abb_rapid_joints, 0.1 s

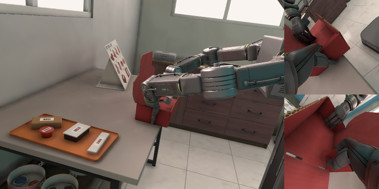R joints 72 36 -96 86 82 -28 -29, 580 -69 830, 28 2 -96, 29 95 10, 1, tips 16 26 102, 18 41 105, 3 38 105, -9 36 100, -22 42 92. L joints 78 36 -101 75 112 -54 -66, 541 133 818, 3 13 -99, 6 99 13, 11, tips 13 -40 105, 18 -63 105, 4 -64 105, -10 -63 102, -23 -75 92. Torso joints 712. Base. Camera 407 1018 1261, 21 -92 -34, -96 -26 12
T_ROB_R: MoveAbsJ [72.0,36.3,-95.7,85.7,81.7,-27.9,-29.1], vmax, fine, tool0;
T_ROB_R: g_MoveTo 0.7;
T_ROB_R: Set_thumb [15.9,26.2,101.9];
T_ROB_R: Set_index [17.5,40.6,104.9];
T_ROB_R: Set_middle [3.4,38.4,104.9];
T_ROB_R: Set_ring [-9.3,36.5,100.2];
T_ROB_R: Set_little [-22.1,41.8,91.9];
T_ROB_L: MoveAbsJ [77.6,35.5,-100.6,75.4,112.1,-53.6,-65.8], vmax, fine, tool0;
T_ROB_L: g_MoveTo 11.4;
T_ROB_L: Set_thumb [13.1,-39.5,104.5];
T_ROB_L: Set_index [17.7,-63.3,104.8];
T_ROB_L: Set_middle [4.0,-63.8,104.5];
T_ROB_L: Set_ring [-10.2,-62.7,102.5];
T_ROB_L: Set_little [-23.3,-75.4,91.6];
Set_torso [711.7];
Set_base [0.0,0.0,0.0];

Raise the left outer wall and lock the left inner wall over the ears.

T_ROB_R: MoveAbsJ [71.9,36.3,-95.7,85.6,81.8,-27.8,-29.2], vmax, fine, tool0;
T_ROB_R: g_MoveTo 21.3;
T_ROB_R: Set_thumb [13.4,16.2,103.4];
T_ROB_R: Set_index [18.0,57.1,103.9];
T_ROB_R: Set_middle [3.4,54.5,105.3];
T_ROB_R: Set_ring [-10.3,52.5,101.7];
T_ROB_R: Set_little [-23.1,56.7,92.4];
T_ROB_L: MoveAbsJ [77.5,35.5,-100.6,75.3,112.1,-53.6,-65.9], vmax, fine, tool0;
T_ROB_L: g_MoveTo 32.0;
T_ROB_L: Set_thumb [13.1,-23.0,104.0];
T_ROB_L: Set_index [17.7,-72.8,105.3];
T_ROB_L: Set_middle [4.0,-73.8,105.0];
T_ROB_L: Set_ring [-10.2,-71.7,102.5];
T_ROB_L: Set_little [-23.4,-82.9,88.6];
